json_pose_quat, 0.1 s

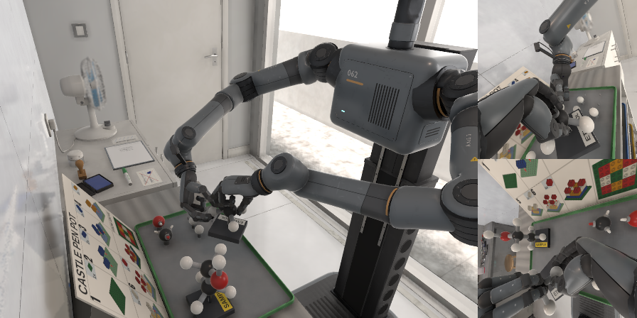R 551 -113 945, -51 83 -21, 62 19 -76, 18, tips 14 33 122, 25 66 125, 6 67 124, -14 43 56. L 513 -76 966, 11 -26 -96, -68 68 -26, 30, tips 15 -17 124, 25 -62 123, 6 -64 123, -14 -43 56. Base. Camera 838 536 1481, -44 -76 -47, -87 49 2
{"right": {"position": [0.551, -0.113, 0.945], "rotation": [0.627, -0.636, -0.448, -0.041], "gripper": 0.018, "thumb": [0.014, 0.033, 0.122], "index": [0.025, 0.066, 0.125], "middle": [0.006, 0.067, 0.124], "ring": [-0.014, 0.043, 0.056]}, "left": {"position": [0.513, -0.076, 0.966], "rotation": [0.002, -0.371, 0.918, -0.141], "gripper": 0.030, "thumb": [0.015, -0.017, 0.124], "index": [0.025, -0.062, 0.123], "middle": [0.006, -0.064, 0.123], "ring": [-0.014, -0.043, 0.056]}, "base": [0.000, 0.000, 0.000]}

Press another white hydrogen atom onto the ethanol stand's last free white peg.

{"right": {"position": [0.553, -0.115, 0.943], "rotation": [0.632, -0.630, -0.449, -0.038], "gripper": 0.003, "thumb": [0.023, 0.077, 0.096], "index": [0.023, 0.038, 0.113], "middle": [0.006, 0.040, 0.112], "ring": [-0.013, 0.043, 0.056]}, "left": {"position": [0.512, -0.074, 0.969], "rotation": [0.005, -0.370, 0.918, -0.145], "gripper": 0.015, "thumb": [0.024, -0.075, 0.097], "index": [0.023, -0.042, 0.114], "middle": [0.006, -0.043, 0.112], "ring": [-0.013, -0.043, 0.056]}}
